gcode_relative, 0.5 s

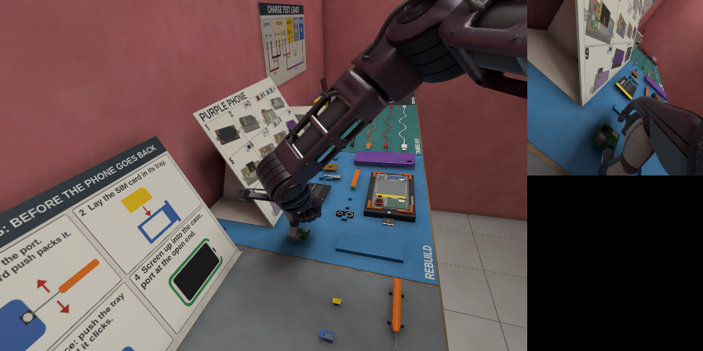R 148 -641 824, 0 0 -100, -63 -78 0, 30, tips 13 10 91, 13 68 92, 5 36 62, -8 34 55, -18 32 50. Base. Camera 309 -186 1201, -19 -87 -45, -95 27 -12

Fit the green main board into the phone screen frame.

G91 G1 X-0.3 Y-0.1 Z-13.8 A-0.4 B0.5 C0.0 S29.8
